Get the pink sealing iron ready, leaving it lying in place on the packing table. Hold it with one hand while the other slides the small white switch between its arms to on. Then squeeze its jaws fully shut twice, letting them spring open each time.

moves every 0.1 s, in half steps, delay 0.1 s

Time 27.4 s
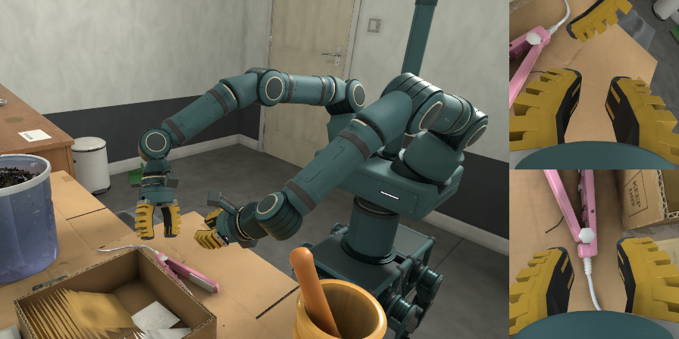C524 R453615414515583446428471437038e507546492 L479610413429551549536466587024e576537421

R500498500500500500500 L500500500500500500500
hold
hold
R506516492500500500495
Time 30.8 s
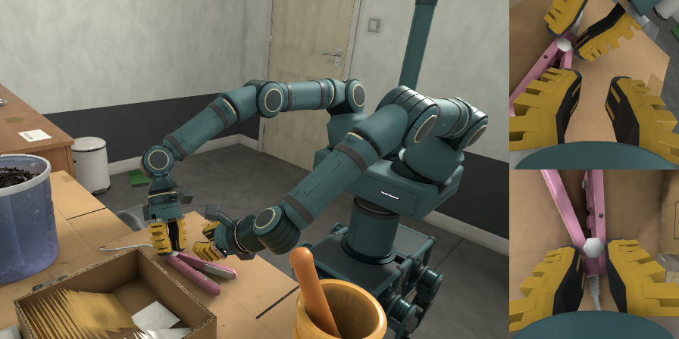C524 R459624415524584451444471422016e507554491 L479616411429551549536466587024e575543420

L489508490
L487512490
L488512492
L494516495
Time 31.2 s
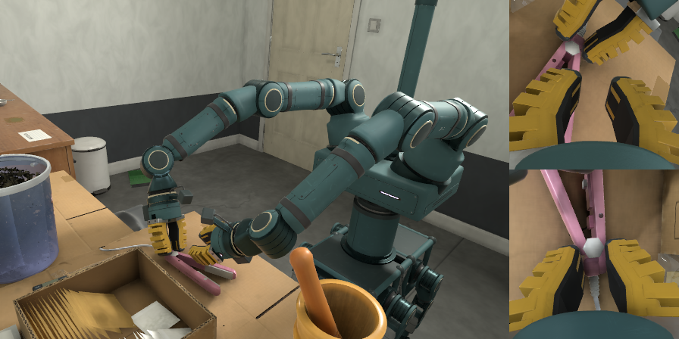C524 R459624415524584451444471422016e507554491 L477618409429551548535466587024e574548421

L495516496
L499516497
L498510499
hold
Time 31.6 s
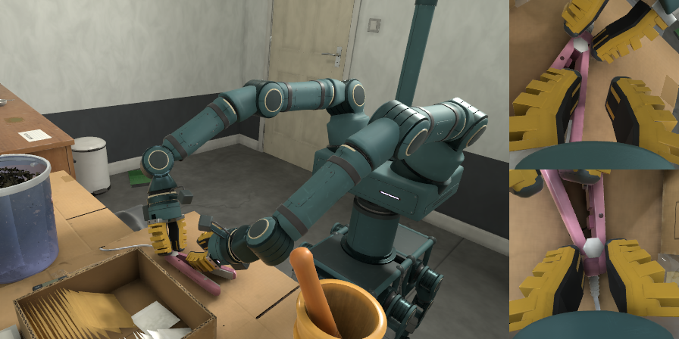C524 R459624415524584451444471422016e507554491 L476621409429551548535466587024e573551421

L500502500
hold
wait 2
L496500503
L494500504
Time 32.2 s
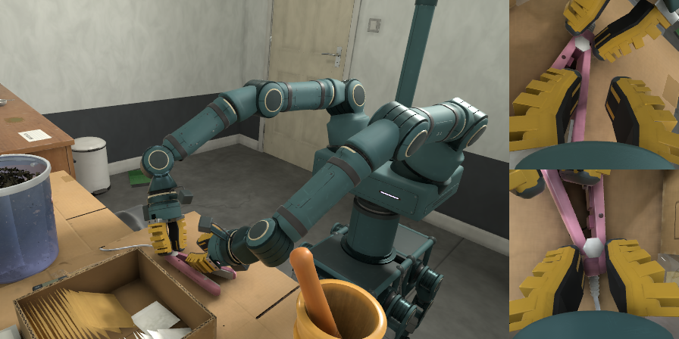C524 R459624415524584451444471422016e507554491 L476621409429551548535466587024e573551421

L494502504
L494502504
L494502504
L493502506
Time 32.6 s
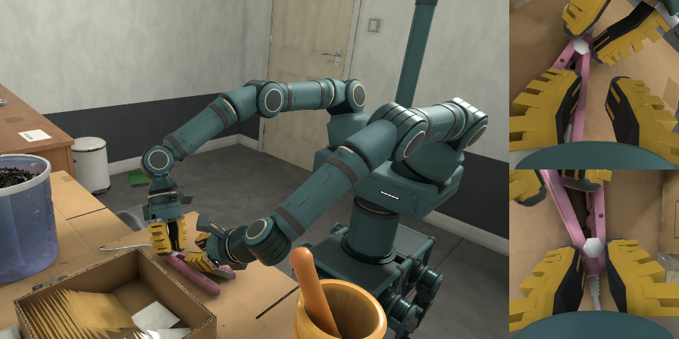C524 R459624415524584451444471422016e507554491 L475621410429551548535466587023e572552422

L493500506
L491500505
L490500506
L490500506
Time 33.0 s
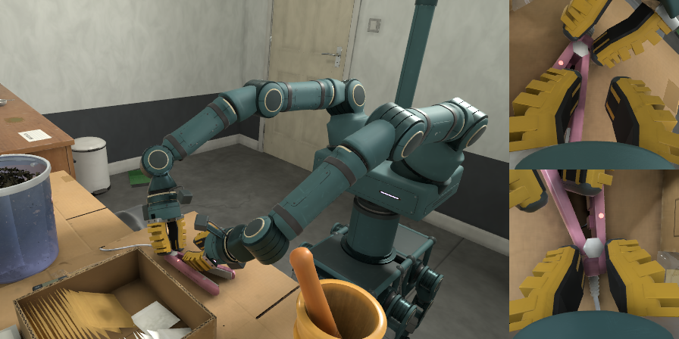C524 R458624415523584451444471423016e507554491 L474621410429551548535467588023e572552422

L489500508
L489500508
hold
hold
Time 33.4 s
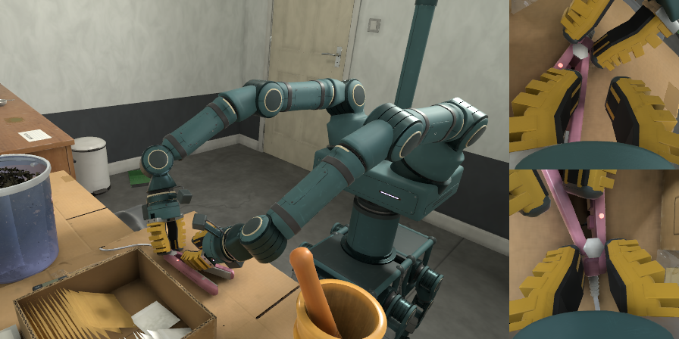C524 R458624415523584451444471423016e507554491 L473621410429551548534467588023e571552423

hold
L501488503495504502500
L507474499487508500510
L511468492479514501500
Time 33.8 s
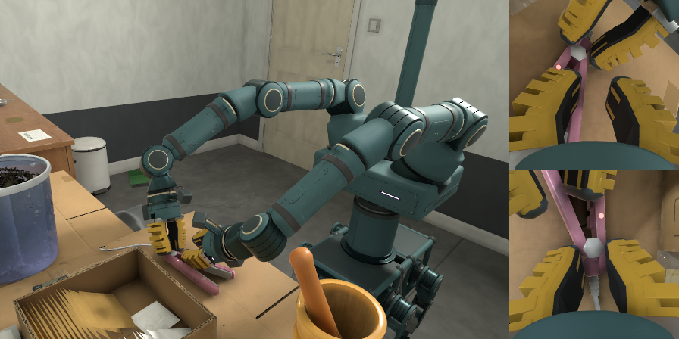C524 R459624415524584451444471422015e507554491 L474618411430553547537470588024e571549423

L516478485476516500533
L518488480474518499500
L520492481472518498540
L519496478471518500500
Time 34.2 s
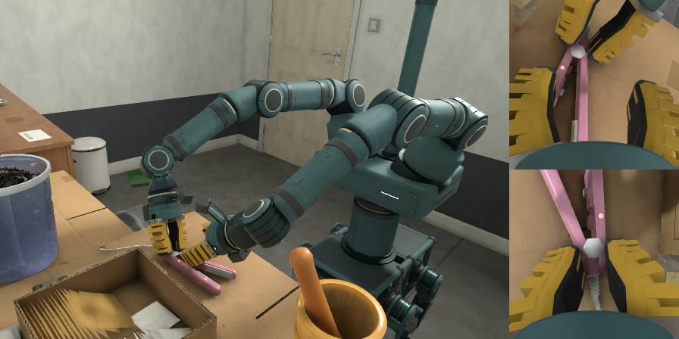C524 R459624415524584451444471422015e507554491 L477615407435561545546485587063e572545424

L517504477471516500500
L514512476474516499500
L509514480474516499500
L505516485477514498500
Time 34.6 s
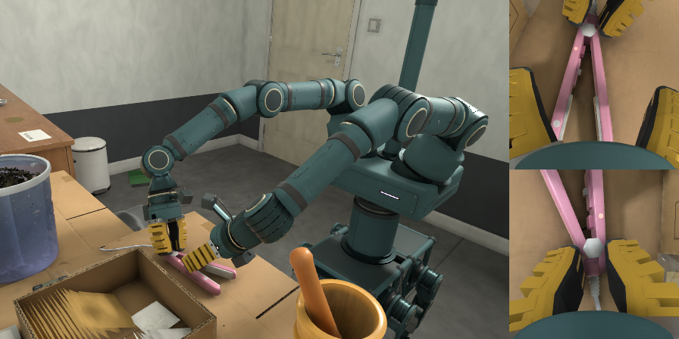C524 R459624415524584451444471422015e507554491 L480617402441570539558504582076e572543425

L501516489480512500500
hold
L498504499
hold
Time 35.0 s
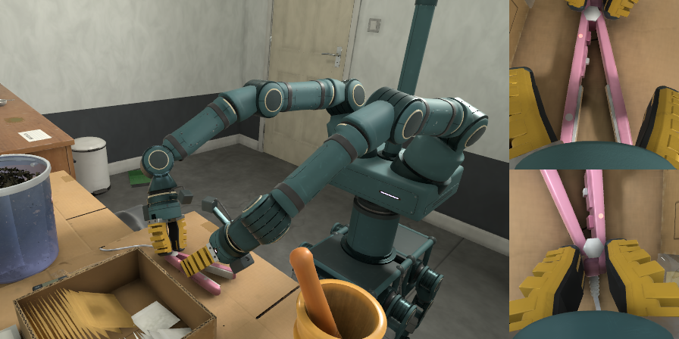C524 R459624415524584451444471422015e507554491 L480619401443574536562510578076e571544425

hold
L504510502
L505520504
L505526504
L501524503
